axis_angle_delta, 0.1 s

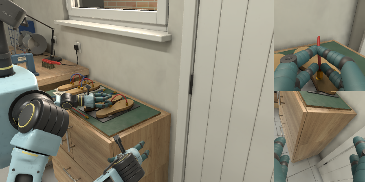R 338 -235 71, 56 68 -48, 83 -41 38, 112, tips 19 -66 131, 19 66 131, -19 66 131, -19 -66 131. L 563 196 85, 89 -45 -8, -45 -89 0, 0, tips 19 1 130, 19 -7 133, -19 -8 133, -19 9 133. Base. Camera -99 -772 599, 62 69 -37, 74 -67 -1

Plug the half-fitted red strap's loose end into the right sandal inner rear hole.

right position: 0.0 0.0 0.0; rotation: -0.35 0.93 -0.04 0.1; ring: 0.0 0.0 0.0
left position: 0.0 0.2 -1.7; rotation: 0.28 0.95 0.12 1.2; thumb: 0.0 -3.4 -3.1; index: 0.0 5.0 -5.6; middle: 0.0 5.1 -5.5; ring: 0.0 -5.1 -5.4
